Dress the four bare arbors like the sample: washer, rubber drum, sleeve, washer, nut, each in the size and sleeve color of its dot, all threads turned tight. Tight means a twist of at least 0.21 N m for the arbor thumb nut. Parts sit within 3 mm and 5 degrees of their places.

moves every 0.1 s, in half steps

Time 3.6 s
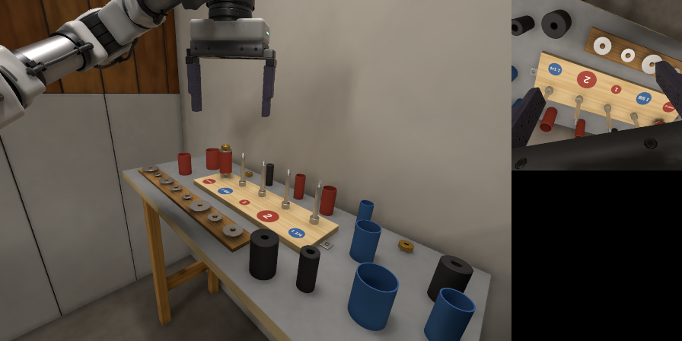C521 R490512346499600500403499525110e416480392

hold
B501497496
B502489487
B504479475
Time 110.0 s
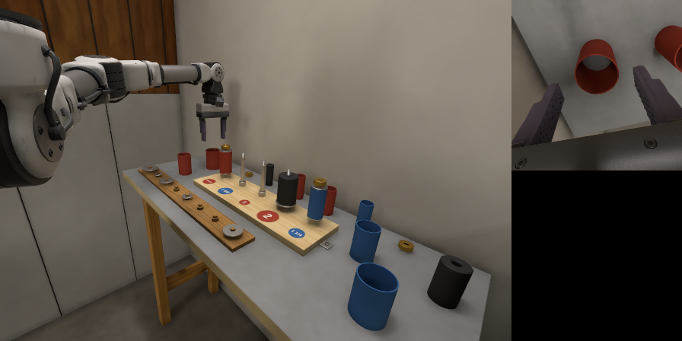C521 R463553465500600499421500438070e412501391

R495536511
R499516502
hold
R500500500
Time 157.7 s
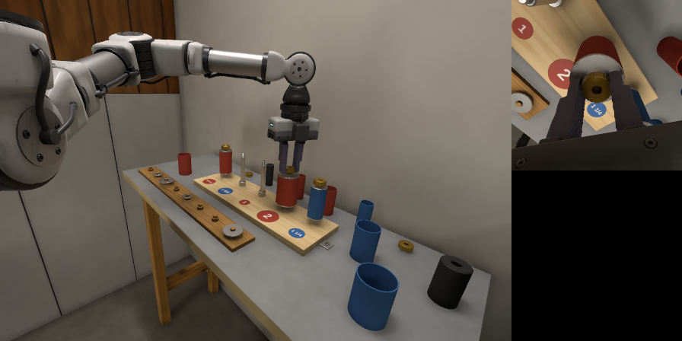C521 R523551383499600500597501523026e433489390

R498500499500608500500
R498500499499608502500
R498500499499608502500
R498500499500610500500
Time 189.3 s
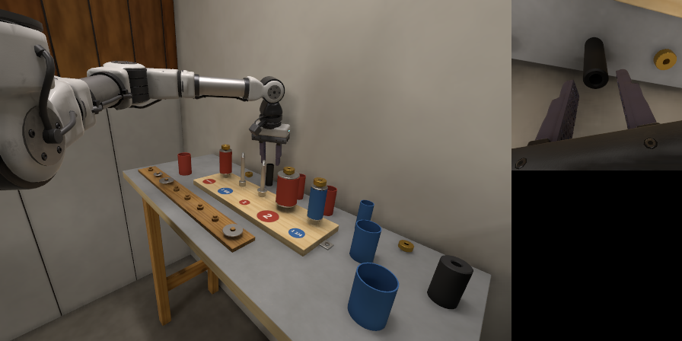C521 R516563430507598516407500537039e425503393

R500540500
R500526500
R500512500
hold
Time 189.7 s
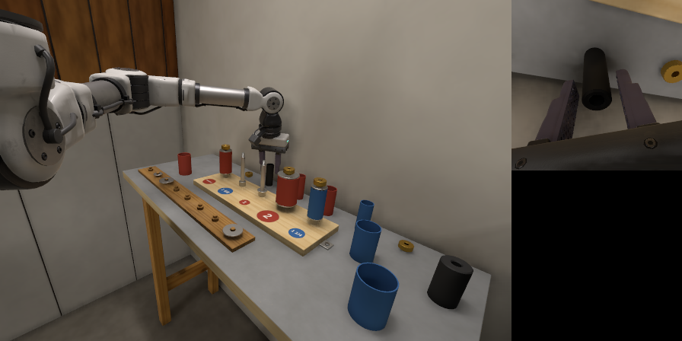C521 R516569430507598516407500537039e425506393

hold
R500500500499500502478
hold
hold
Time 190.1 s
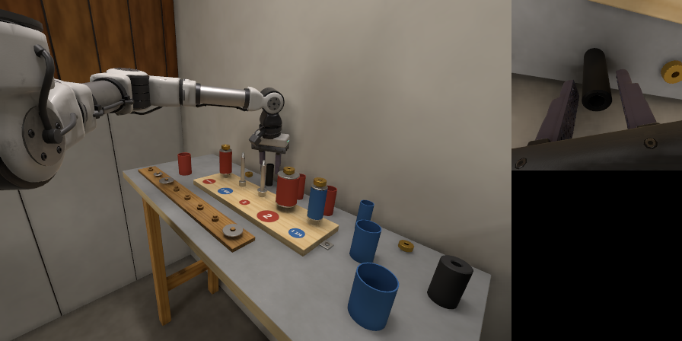C521 R516569430506599516407500537039e426506393

hold
hold
hold
hold
hold
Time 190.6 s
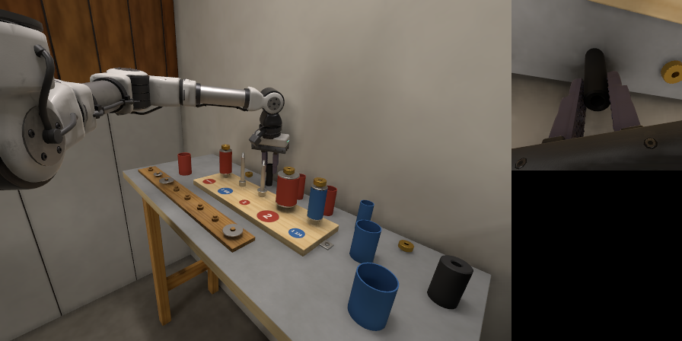C521 R516569430506599516407500537022e426506393

R500486500500498500494
R499470497500496500500
R497444492500490500500
R495424482500482500500
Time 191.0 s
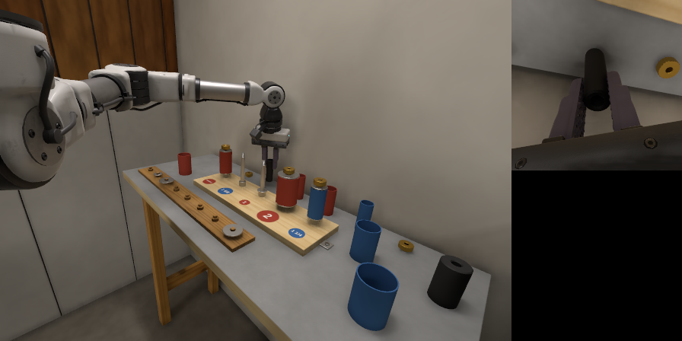C521 R516563429505599516406500534022e425503393

R491414467500478500500
R489416455500478500500
R485422439500478500500
R482430431499478502500
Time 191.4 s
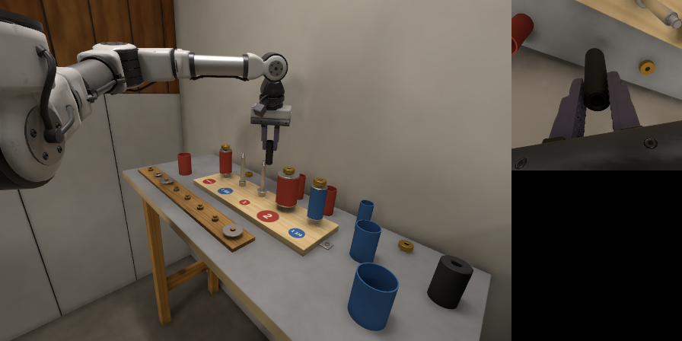C521 R513545420503598517402500518022e423492391

R481438424499478502500
R481448424499480502500
R483464434500484500500
R488482447498486499500
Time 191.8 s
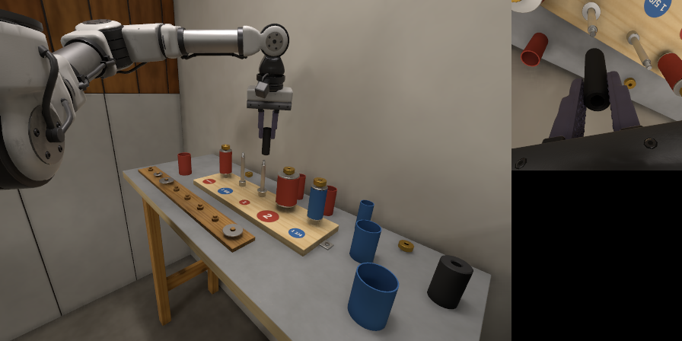C521 R509534404500598518400499504022e419484387

R493500468
R497512488499496502500
R500512496
R501506498500498500500
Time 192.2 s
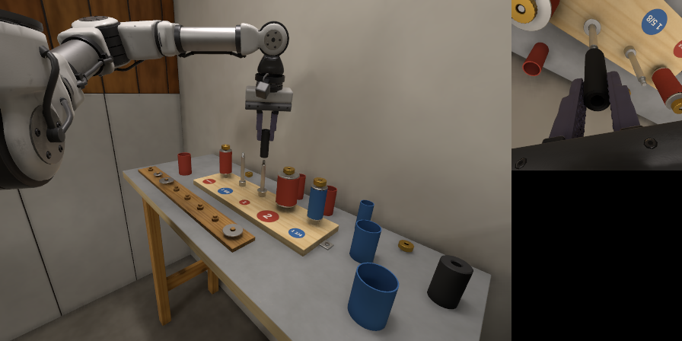C521 R508535400498599517400499499022e418483387

hold
R499500502
hold
hold
